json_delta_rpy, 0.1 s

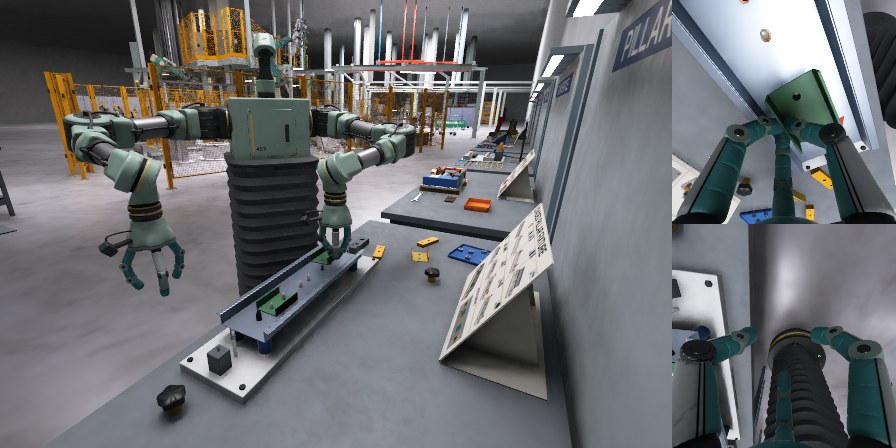R 542 -352 135, 0 1 -100, -96 -28 0, 69, tips 0 -42 147, 37 21 147, -37 21 146. L 493 82 109, 0 0 -100, -77 -64 0, 0, tips 0 9 146, 6 -5 144, -5 -5 145. Base. Camera 1271 -225 492, -88 35 -33, 37 93 1

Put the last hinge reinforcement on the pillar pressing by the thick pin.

{"left": {"position": {"x": 0.3, "y": 0.1, "z": -1.4}, "rotation": {"roll": -0.4, "pitch": 0.4, "yaw": 0.0}, "grip": 0.17}}
